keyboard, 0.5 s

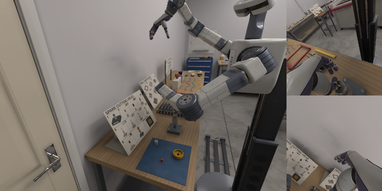R 108 -20 983, -1 100 -1, -93 0 37, 96, tips 15 -12 123, 21 106 124, 4 106 125, -13 107 122, -28 104 102. L 219 485 872, 9 98 -16, -86 -1 -51, 16, tips 14 -44 116, 25 -76 126, 5 -76 126, -10 -40 66, -22 -39 58. Camera 630, -2 37 93, 100 5 0

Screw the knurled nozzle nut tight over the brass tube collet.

R> a9 f4 w4 L> a2 s1 q46 z57 thumb 7 4 1 index -1 1 0 middle 0 1 0 little 1 0 2
